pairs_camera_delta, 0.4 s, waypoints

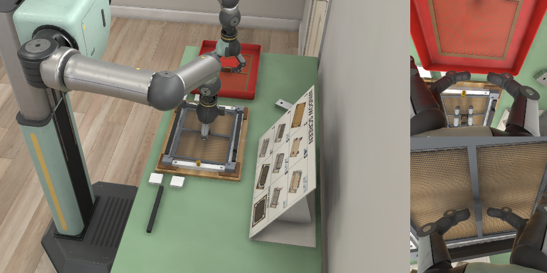R 5 -19 1673, -3 62 78, 16 -77 62, 27, tips 0 -23 128, 23 102 130, 0 21 131, -23 100 132. L 86 -249 1823, 0 72 70, 99 11 -11, 26, tips 0 23 129, 23 -103 129, 0 -21 130, -23 -103 129. Base. Camera 2025, 0 -72 -69

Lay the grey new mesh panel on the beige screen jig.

R: position x=-2 y=-4 z=-4 rotation rx=+1.5 ry=-0.4 rz=+1.1 grip=-1 thumb thumb_x=+0 thumb_y=+0 thumb_z=+0 index index_x=+0 index_y=+0 index_z=+0 middle middle_x=+0 middle_y=+0 middle_z=+0 ring ring_x=+0 ring_y=+3 ring_z=-3 | L: position x=+0 y=+0 z=+0 rotation rx=+0.1 ry=+0.0 rz=+0.0 grip=+1 thumb thumb_x=+0 thumb_y=+0 thumb_z=+0 index index_x=+0 index_y=-1 index_z=+0 middle middle_x=+0 middle_y=+0 middle_z=+0 ring ring_x=+0 ring_y=-1 ring_z=+1 | base forward=+0 left=+0 turn_left=+0.0
